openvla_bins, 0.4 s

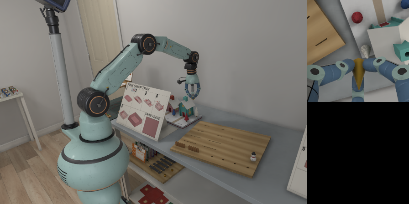R 254 -39 1400, 12 92 38, 15 -40 90, 15, tips 0 -14 147, 14 8 146, -13 8 147. Base. Camera 701, -10 -92 -38

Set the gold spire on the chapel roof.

100 104 168 130 141 132 0 128 128 128 128 128 128 128 128 128 128 128 128
